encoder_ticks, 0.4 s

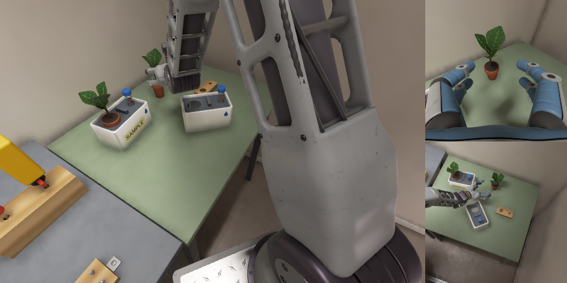R joints -9 34 119 5 -39 87, 995 98 163, 91 9 -40, 10 -99 1, 72, tips 18 -44 146, 18 44 147, -18 53 147, -18 -55 147. Torso joints 370. Base. Camera 300 163 539, 62 -23 -75, -34 -94 0
1944,2431,3403,2107,1604,3038,72,18,-44,146,18,44,147,-18,53,147,-18,-55,147,370,0,0,2048

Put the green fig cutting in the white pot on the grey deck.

1909,2573,3299,2171,1523,3016,72,19,-44,146,18,44,147,-18,49,147,-18,-51,147,370,0,0,2048
